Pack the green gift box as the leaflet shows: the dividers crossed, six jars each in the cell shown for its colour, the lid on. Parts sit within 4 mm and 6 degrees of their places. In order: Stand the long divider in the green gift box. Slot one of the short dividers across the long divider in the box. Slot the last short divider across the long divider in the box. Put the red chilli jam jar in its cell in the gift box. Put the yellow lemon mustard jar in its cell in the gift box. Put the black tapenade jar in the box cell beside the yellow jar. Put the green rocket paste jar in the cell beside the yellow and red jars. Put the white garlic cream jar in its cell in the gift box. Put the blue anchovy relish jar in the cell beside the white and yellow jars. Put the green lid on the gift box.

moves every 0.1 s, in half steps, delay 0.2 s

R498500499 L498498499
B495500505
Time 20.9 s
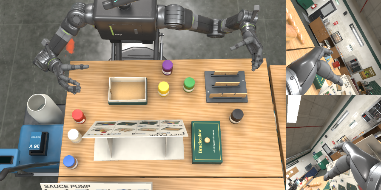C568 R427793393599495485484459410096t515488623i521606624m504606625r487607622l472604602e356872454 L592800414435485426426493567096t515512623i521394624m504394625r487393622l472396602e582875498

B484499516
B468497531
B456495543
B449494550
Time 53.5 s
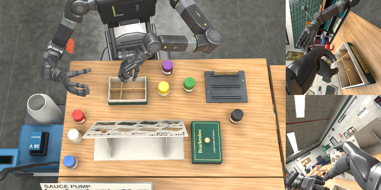C568 R427817401600495506504459409096t515488623i521606624m504606625r487607622l472604602e365882477 L473850415499587451599508513023t515472624i523434625m506434625r490459561l478461555e566836456

L603498483500460498500e556488547
L605498485500458498500r500500501e554490549
L606498490500460500500
L607498494500460500500
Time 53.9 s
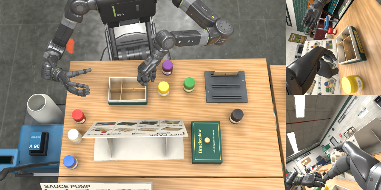C568 R427817401600495506504459409096t515488623i521606624m504606625r487607622l472604602e365882477 L492849411511588454592508537024t515473624i523434625m506434625r490460565l479461559e578834466

L605498502500460498500
L605498508502460499500
L605496510502460500500
L605498516500460500500
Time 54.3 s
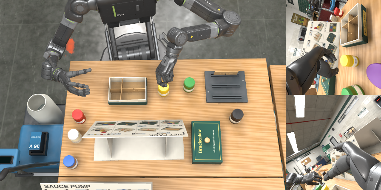C568 R428817401600495506504459409096t515488623i521606624m504606625r487607622l472604602e365882477 L517849410526588460576507565024t515473624i523434625m506434625r490460566l479461559e588833477

L608498523500458498500
L606498531500458498500
L605498535500460498500
L606498537502460499500e530476578
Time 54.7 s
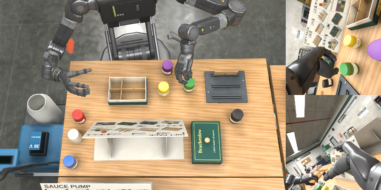C568 R428817401600496506504459409096t515488623i521606624m504606625r487607622l472604602e365882477 L539849415536588470554507584024t515473624i523434625m506434625r490460566l479461559e596831490

L608498540502460499500
L608496540500460500500
L602500538500460500500
L593516534500464498500
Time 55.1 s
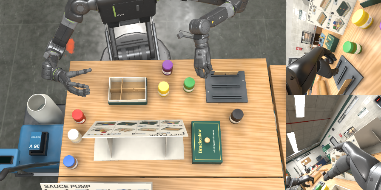C568 R428817401600495506504459409096t515488623i521606624m504606625r487607622l472604602e365883477 L559849422543588481531506595024t515473624i523434625m506434625r490460566l479461559e601827506

L576534527502472499500
L545542518502484500500
L519538507500492500500
L502524500
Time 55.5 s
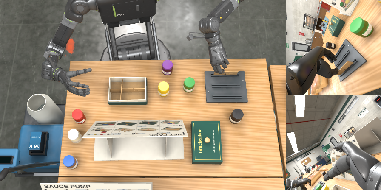C568 R428817401600496506504459409096t515488623i521606624m504606625r487607622l472604602e365882477 L579854430546588493505505600024t515473624i523434625m506434625r490460566l479461559e603824520

hold
hold
hold
hold
hold
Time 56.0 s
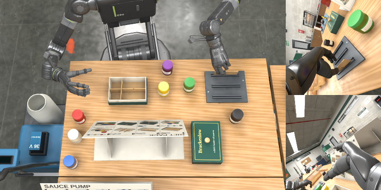C568 R428817401600496506504459409096t515488623i521606624m504606625r487607622l472604602e365882477 L580858430546588494503505600024t515473624i523434625m506434625r490460566l479461559e603824522

L498498501
L496498501
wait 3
L500508500t500499500i500501500
L500520498t500495499m500502499
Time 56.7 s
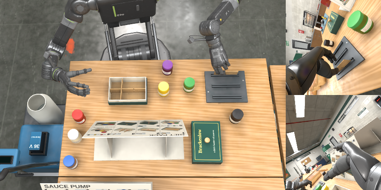C568 R428817401600496506504459409096t515488623i521606624m504606625r487607622l472604602e365882477 L580858430546588494503505600024t515473624i523434625m506434625r490460566l479461559e603824522

L502530499t500498500i500501500m500502500
L502530500t500499500m500501500
L500526502t500494499i500503500m500502500r500500499l500500499
L498522501t500501500i500499500m500499500r500500501l500500501
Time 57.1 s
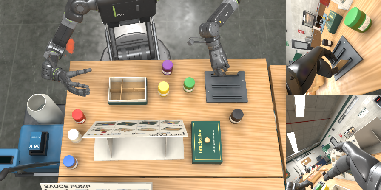C568 R428817401600496506504459409096t515488623i521606624m504606625r487607622l472604602e365882477 L580863430546588494503505600020t515470624i523435625m506436625r490460566l479461559e603825522

L498512500500502500500t500496499i500502499m500502499r500500499l500500499
Lt500502501i500501500m500501501r500500501l500500501
Lt500498500i500502500m500501500r500500499l501500500
Lt501493498i500504499m500503499r500499498l500500498
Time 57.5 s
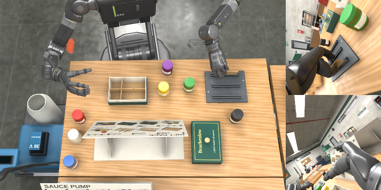C568 R428817401600496506504459409096t515488623i521606624m504606625r487607622l472604602e365882477 L580867430546588493504505600016t515468623i523436625m506437624r490460566l479461559e603825523

L500498502t500501500i500500501m500500501r500500501l500501500
Lt500499501i500503501m500503501r500500501l500500501
L500498502m500504501
Lt500498501i500506500m500506500
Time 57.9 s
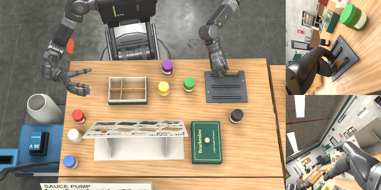C568 R428817401600496506504459409096t515488623i521606624m504606625r487607622l472604602e365882477 L580867430546588493504505600012t516466623i524438625m506438625r490460565l479461559e603825523

Lt500496500i500506500m500506500
Lt500495500i500506500m500506500
Lt500495500i500506500m500506500
L500492502t500499500i500503499m500502499
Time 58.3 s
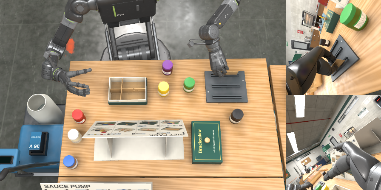C568 R428817401600496506504459409096t515488623i521606624m504606625r487607622l472604602e365882477 L580867430546589493504505600003t515463624i524445626m506445626r490460566l479461560e603825523

L500480500t500494498i499503498m500503498r500500499l500500499
L498460500t501488495i498505497m499504497r500500497l500500497
L496442499t501483493i499504497m499505497l501500497
L486424499500504500500t502484494r500500497
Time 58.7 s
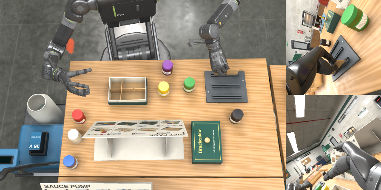C568 R428817401600496506504459409096t515488623i521606624m504606625r487607622l472604602e365882477 L580864430546589494504505600000t515463625i523449626m506448625r490460565l479461559e603825523

L471412493500510500500t502486495i499505497m500506497r500500497l501499498
L448416485500518500500l501500498
L426438475500526500500r500500497l500500498e492500434
L409462469498534500500l500500498
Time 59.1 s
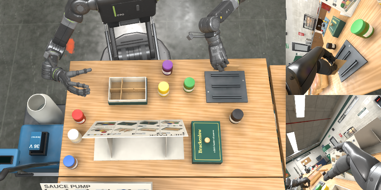C568 R428817401600496506504459409096t515488623i521606624m504606625r487607622l472604602e365882477 L576849428546589491509506599000t515461624i524447625m506447625r490460561l479460556e603824519

L399482466498536500500r500499497l500500498
L397496468500538500500
L397498468500538500500r500499498l500499498
L396498472500538502500
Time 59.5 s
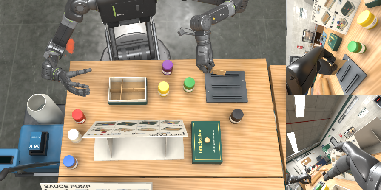C568 R428817401600496506504459409096t515488623i521606624m504606625r487607622l472604602e366882477 L558842421543588480532506595000t515461624i524447625m507447625r490459558l479460553e601826505

L395498475500538502500e474506433
L397498482498538501500r499499499l500499499
L398498489498538501500
L396498494500538502500
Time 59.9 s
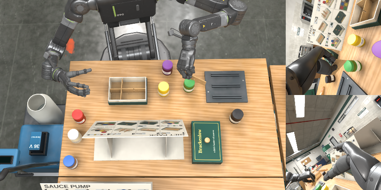C568 R428817401600496506504459409096t515488623i521606624m504606625r487607622l472604602e366882477 L536842415535589470556506583000t515461624i524447625m507447625r490459557l479459552e596828489

L398498497500536502500
L397498501498538501500
L397498507498538501500
L398498511500538502500
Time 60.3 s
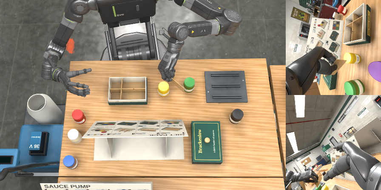C568 R428817401600495506504459409096t515488623i521606624m504606625r487607622l472604602e365882477 L514842412525589461576507565000t515461624i524447625m507447625r490458556l478458551e588830477

L397498515500538500500
L397498517500538500500
L396498519500538502500e446498453
L409510516500534502500
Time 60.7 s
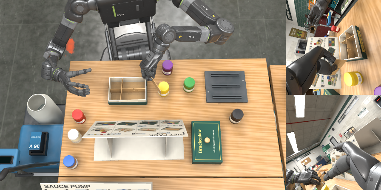C568 R428817401600495506504459409096t515488623i521606624m504606625r487607622l472604602e365882477 L492842414514588455591507542000t515461624i524447625m507447625r490458556l478458551e578831465

L426526514498528501500
L450538510500518502500
L476538506500510502500
L495528503
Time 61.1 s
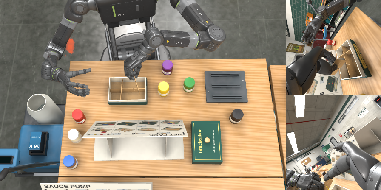C568 R427817401600495506504459409096t515488623i521606624m504606625r487607622l472604602e365882477 L474846416503588453598507521000t515461624i524447625m507447625r490458556l478458551e568832457

hold
hold
L501498502
hold
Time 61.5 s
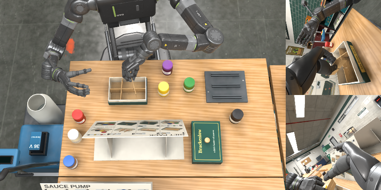C568 R427817401600495506504459409096t515488623i521606624m504606625r487607622l472604602e365882477 L472851416501588453598508518000t515461624i524447625m507447625r490458556l478458551e567836457

hold
hold
L503498503
hold
L503498503
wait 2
L501508502498502501500
L501516502497506503500
L501520502
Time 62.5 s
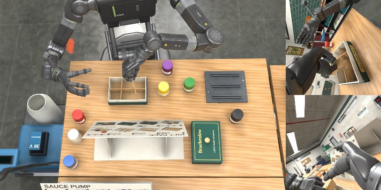C568 R427817401600495506504459409096t515488623i521606624m504606625r487607622l472604602e365882477 L472851417501588453598508518000t515461624i524447625m507447625r490458556l478458551e567836457

L501516502500504502500
L501512502500506500500
L504508501500508500500
L506504501500514500500
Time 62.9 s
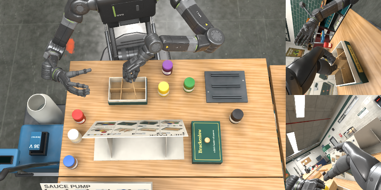C568 R427817401600495506504459409096t515488623i521606624m504606625r487607622l472604602e365882477 L472855417498588452598510514000t515461624i524447625m507447625r490458556l478458551e568840458

L508504502500518502500
L508502502500522502500
L508504502500522500500t503488495i498507497r500499499
L508508502500516500500
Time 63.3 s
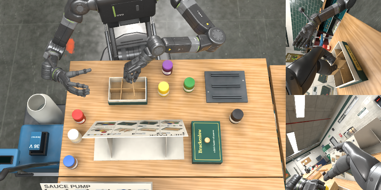C568 R427817401600495506504459409096t515488623i521606624m504606625r487607622l472604602e365882477 L473857417493588452599510504000t515461624i524447625m507447625r490458556l478458551e570841460

L506512501500510500500
L503516503
L501516502500502500500
L500512502
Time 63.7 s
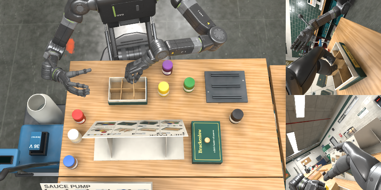C568 R427817401600495506504459409096t515488623i521606624m504606625r487607622l472604602e365882477 L474859417488588453599510494000t516461623i523447625m507448625r490457556l478458551e572842462

hold
hold
L501496502
hold
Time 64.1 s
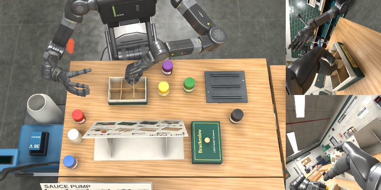C568 R427817401600495506504459409096t515488623i521606624m504606625r487607622l472604602e365882477 L474861417488588453599510493000t516461623i523447625m507448625r490457556l478458551e572843463

hold
L501498502498502500500t501488496
L501500502498504500500
L501504502498506500500
L501506502498506500500
L501510502
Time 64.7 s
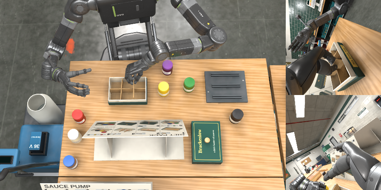C568 R427817401600495506504459409096t515488623i521606624m504606625r487607622l472604602e365882477 L474861417488587453599510492000t516461624i523447625m507448625r490457556l478458551e572843463

L501512502
L501520502
L501524502
L501522502
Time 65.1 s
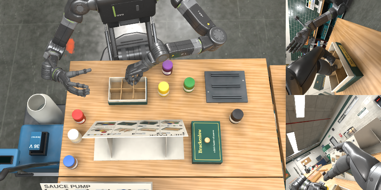C568 R427817401600495506504459409096t515488623i521606624m504606625r487607622l472604602e365882477 L474864417487587453599509489000t516461624i523447625m507448625r490457556l478458551e572844463

L502514500
L502506500
L501502502
hold
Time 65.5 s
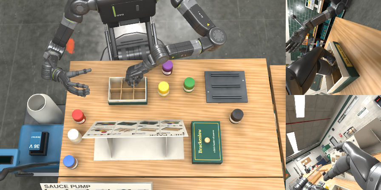C568 R427817401600495506504459409096t515488623i521606624m504606625r487607622l472604602e365882477 L474868417487587453599509489000t516461624i523447625m507448625r490457556l478458551e572847464

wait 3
Ri501500500r500492501l500499501
Ri502500500m501500500r500462496l502480507
Rm502500500r502438471l505448498
Ri502500500m502500500r502448450l507438471
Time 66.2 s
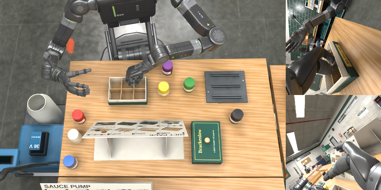C568 R427817401600495506504459409096t515488623i521606624m504606625r488605622l472604602e365882477 L474868417487587453599509489000t515461624i523447625m507448625r490457556l478458551e572847465

Rr503476452l505461452
Rl502488465
Rl500501484
hold
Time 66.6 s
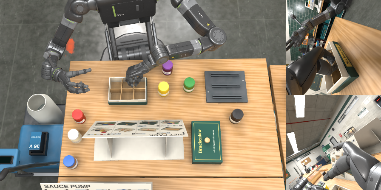C568 R427817401600495506504459409096t515488623i524605624m506606625r490540575l479538577e365882477 L474868417487587453599509489000t515461624i523447625m507448625r490457556l478458551e572847465

R496496501t500505501i500491501m500494500r500500499l500501497 Lt501494498i500503499m499503498
R485496500t500511501i500486501m500489500 Lt501500500i500501500m500501500
R482496499t500511501i500487500m500488500 L502498500t500501500i500499500m500499500
Rt500513500i500489500m500488500 L502496500t500501500i499498500m500498500
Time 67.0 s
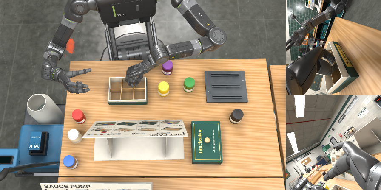C568 R427817401600495506504459409096t515489623i524602625m506605625r490540566l478539561e365882477 L474868417487587453599509489000t515461624i523447625m506448625r490457556l478458551e572847465

Rt500512500i500495500m500488500 L502486500t500502500i500497500m500497500
R501496502t500505500i500495500m500495500 L501472502t500503500i500497500m500497500
R501496502i500499500 L503450503t500509500i500491500m500490500r500501504l500501503
Rt500507500i500496500m500498500r500500499l501500499 L508428502t500509500i500490500m500489500
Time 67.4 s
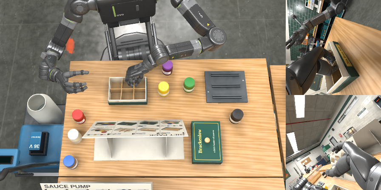C568 R425817400600495506504459409067t515505624i524587625m506588625r490540566l478539560e365882477 L474868416487587453599509489003t515463624i523445626m506445625r490457556l478458551e572847464

Rt500502500i500499500r499500500 L518410501t500506500m500492500r500502506l501502506
Rt500505500i500497500m500496500 L531404500r500501504e516444496
Rt500499500i500501500m500499500r500500501 L548406500r500500504l500500503
L563412497r500500502l500500502
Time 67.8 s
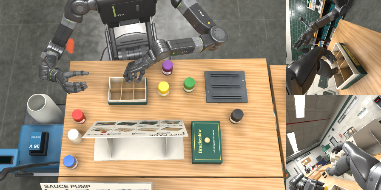C568 R424817400600495506504459409059t515511624i524583625m506585625r490540566l479539559e365882477 L475855417487587453599509489022t515472624i523435625m506434625r490459560l478460555e573840462

L575424498r500500502
L582430496r500500502l501500501
L588434495r500500502l501500501
L588438495
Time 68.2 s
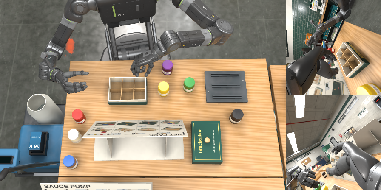C568 R425817400600495506504459409059t515510624i524584625m506584625r490540566l479539559e365882477 L487837416487587453599509489024t515473624i523434626m506434625r490459564l478461558e578831465

L583442496
L577444497
L565454498e517478521
L546466499e513482516
